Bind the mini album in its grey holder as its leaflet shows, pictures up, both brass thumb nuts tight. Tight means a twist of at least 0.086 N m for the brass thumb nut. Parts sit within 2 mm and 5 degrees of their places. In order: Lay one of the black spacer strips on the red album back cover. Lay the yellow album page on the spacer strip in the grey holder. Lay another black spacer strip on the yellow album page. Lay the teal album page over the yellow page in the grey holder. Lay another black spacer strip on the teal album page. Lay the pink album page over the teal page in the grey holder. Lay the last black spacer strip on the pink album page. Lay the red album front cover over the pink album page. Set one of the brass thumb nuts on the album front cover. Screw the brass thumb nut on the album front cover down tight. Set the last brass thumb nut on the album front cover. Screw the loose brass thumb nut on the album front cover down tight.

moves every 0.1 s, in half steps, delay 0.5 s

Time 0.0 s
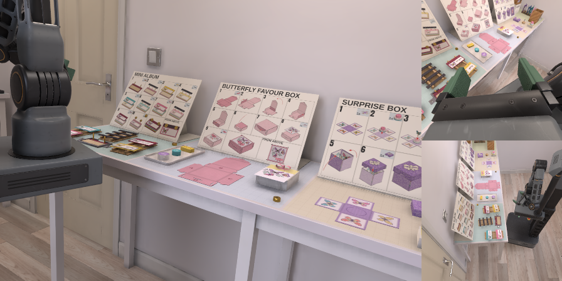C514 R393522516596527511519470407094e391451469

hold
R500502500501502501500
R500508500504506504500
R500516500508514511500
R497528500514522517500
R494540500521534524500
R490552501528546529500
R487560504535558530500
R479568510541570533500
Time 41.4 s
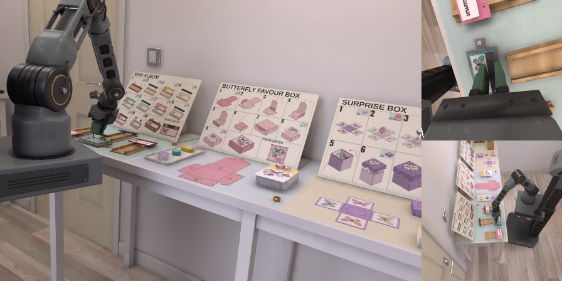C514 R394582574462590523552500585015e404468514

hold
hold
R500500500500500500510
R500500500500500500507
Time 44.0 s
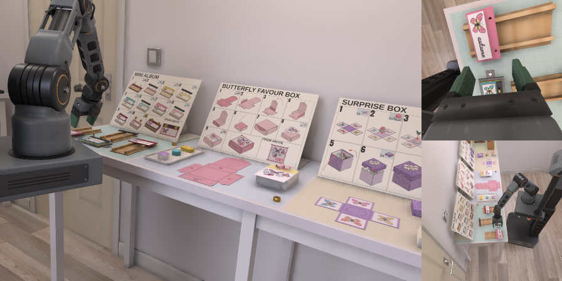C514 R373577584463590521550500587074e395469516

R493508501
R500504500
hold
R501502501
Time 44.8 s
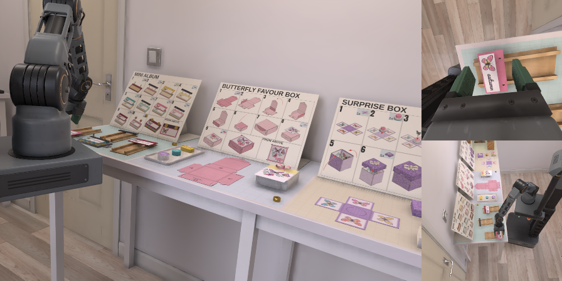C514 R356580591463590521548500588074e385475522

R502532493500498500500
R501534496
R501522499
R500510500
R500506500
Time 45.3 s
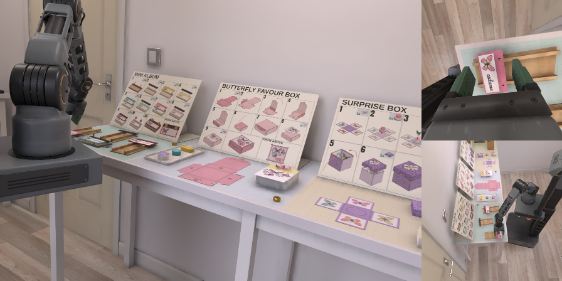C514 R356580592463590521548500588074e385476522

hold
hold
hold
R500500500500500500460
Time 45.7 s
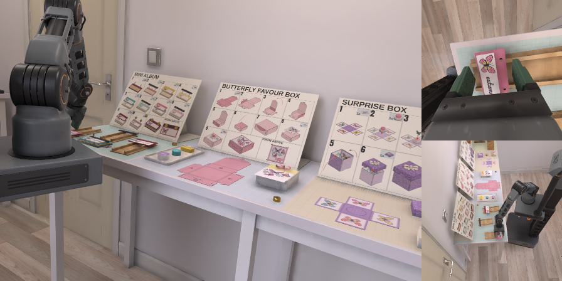C514 R357586591463590521547500588074e385478524

R500500500500500500460
R500500500500500500460
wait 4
R501500499500500500460
R501500499500500500460
R500500500500500500490
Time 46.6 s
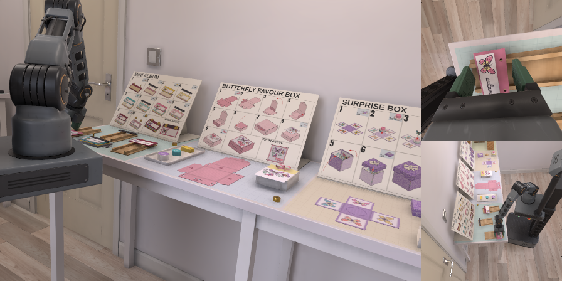C514 R357587591463590521547500588074e385479525

R500492500500500500490
R500476500500500500490
R510464493
R529460481500502500500
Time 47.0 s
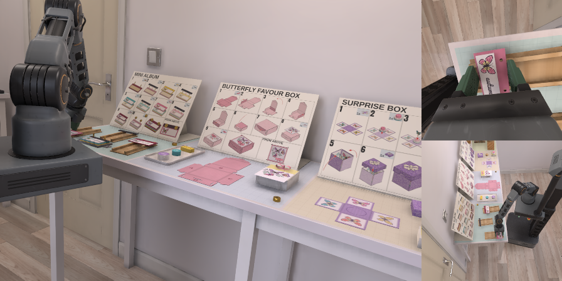C514 R357587591463590521547500588057e385479525

R553466468
R570482457500504500500
R580496450
R584500449499504499500
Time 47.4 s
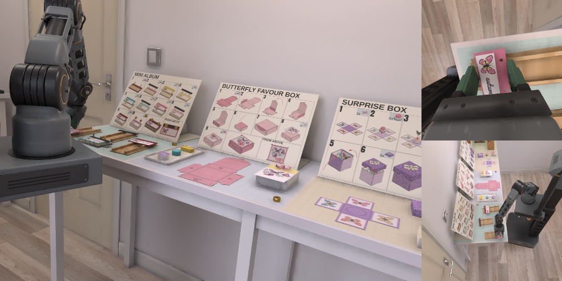C514 R357583591463590521547499588057e385478524

R583500450499504499500
R578502451500504500500
R567506457
R550512468500502500500
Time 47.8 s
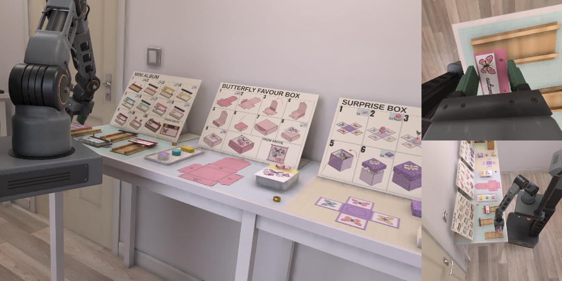C514 R369578583463590522549499587057e390471517

R530514482
R513512493
R503506500
R500502500
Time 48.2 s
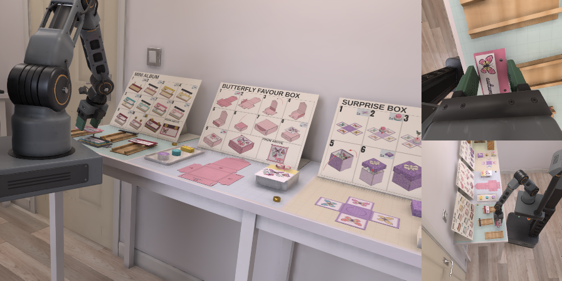C514 R386578573463590523552499586057e398466511

hold
R500500500
hold
R500502500
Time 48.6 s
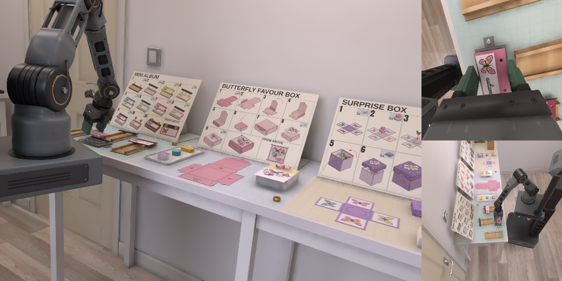C514 R391580570464590523552499585057e402466511

R500504500
R500508500
R500512500
R500516500
R500520500
R500518500
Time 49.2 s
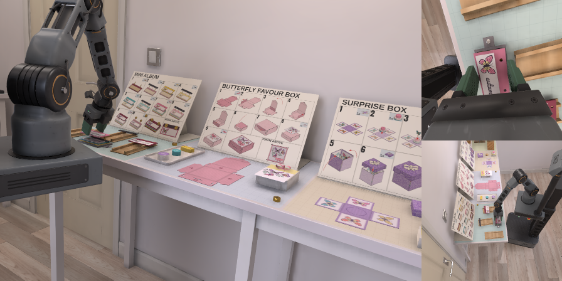C514 R391581570464590523552499585057e402466511

R500512500
hold
hold
hold
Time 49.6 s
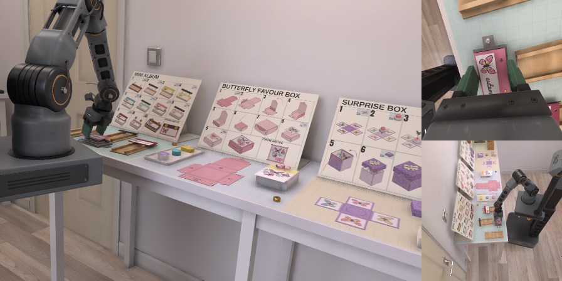C514 R391584570464590523552499585057e402467513

R500500500500500500510
R500500500500500500508
hold
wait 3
R501494499
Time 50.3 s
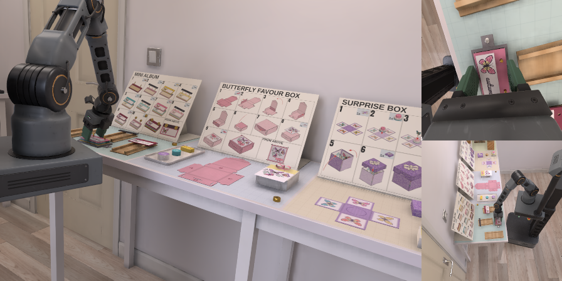C514 R391586570464590523552499585057e403469515

R501486499
R500476500
R500472500
R500478500
R500488500
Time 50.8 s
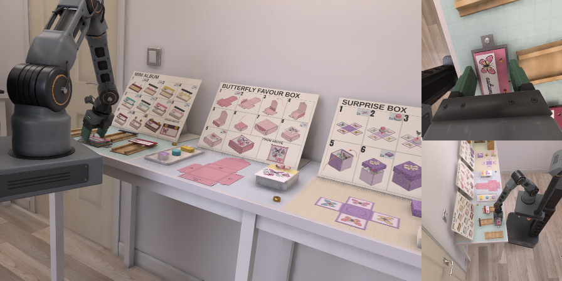C514 R391586570464590523552499585065e403469515

hold
hold
hold
R514488526500498500464
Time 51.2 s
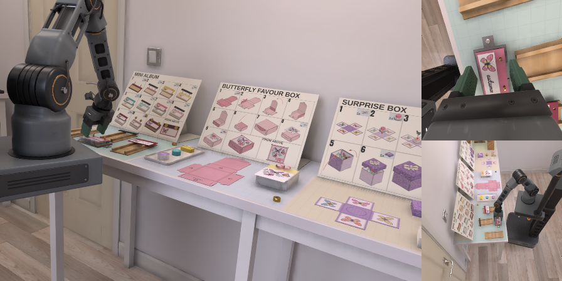C514 R391582570464590523552499585065e402466512

R528480551
R541484577499496501500
R548494590500494503500
R553500597501494501500
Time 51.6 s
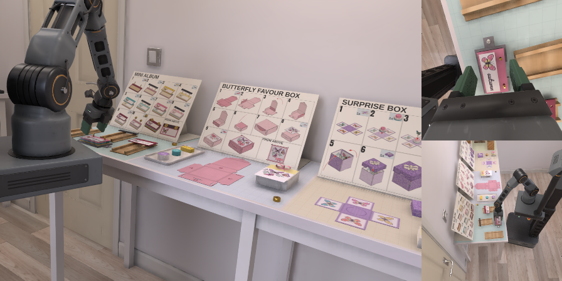C514 R391580570464590523552499585065e402466511

R553500597501494501500
R551500595501494501500
R548502593501494501500
R540506575
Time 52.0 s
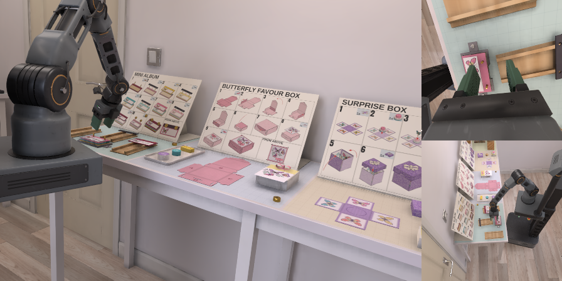C514 R397577582463590522550500586049e404468514

R529510553
R514510528
R504508510
hold
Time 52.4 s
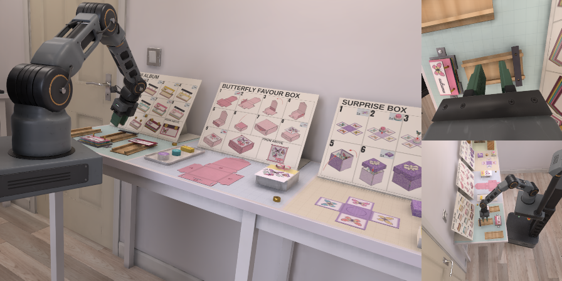C514 R408577603460590520546500589029e410481525

R500502500
hold
hold
hold
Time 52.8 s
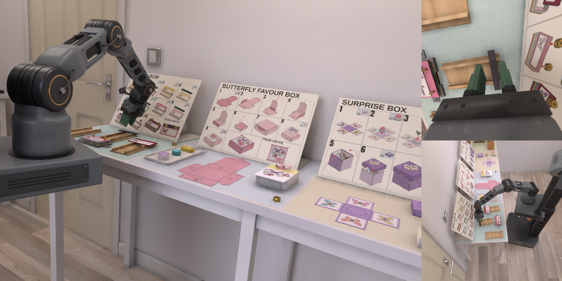C514 R413579613460589520545500589029e414492532

R499518501500498500500
R497534503
R497532503
R499520501
R500510500
R500508500
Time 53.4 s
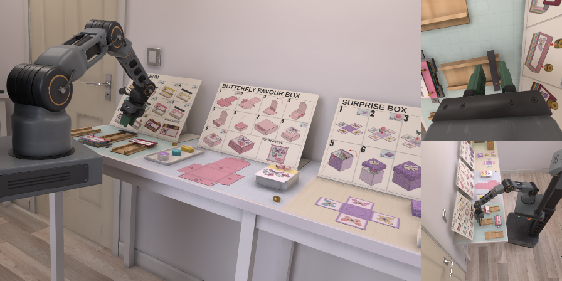C514 R413579613460589520545500589029e414492532

hold
hold
hold
R500500500500500500471
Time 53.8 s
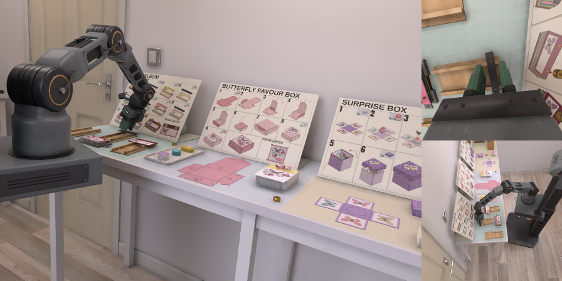C514 R412585613460589520544500590029e414496534

hold
hold
hold
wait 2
R501490499
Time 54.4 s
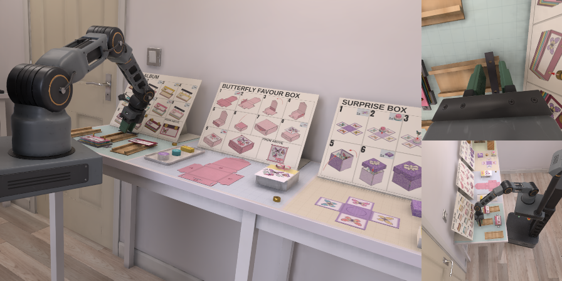C514 R412586613460589520544500590029e414497534

R501476499
R493464487
R483460466500502500500
R471468442500504500500
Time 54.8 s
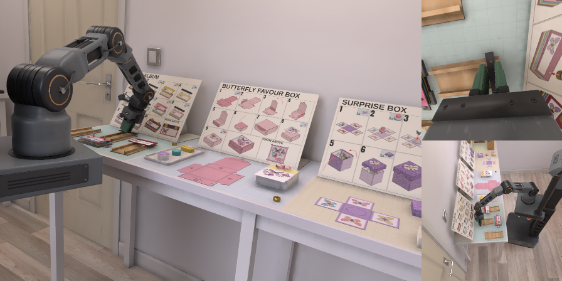C514 R412586613460589520544500590015e414497534

R460482422500506500500
R454496410499506501500
R455500407499506501500
R454500410500506500500
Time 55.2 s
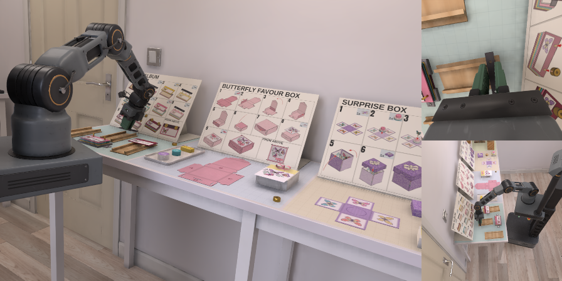C514 R412583613460589520544500590015e413493533

R456500412500506500500
R461504423497504500500
R472510443497502500500
R483514466
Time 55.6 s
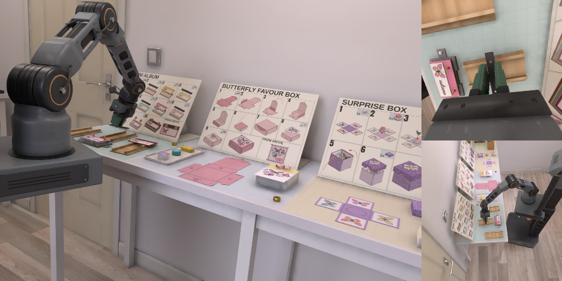C514 R404578597460589522548500588015e409478523

R492512486
R497506497
hold
hold
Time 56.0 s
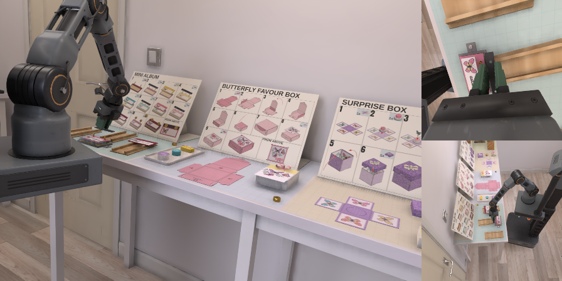C514 R396578579462589524552500585015e405468514

R501502501
R501506501
R500510500
R500512500500502500500
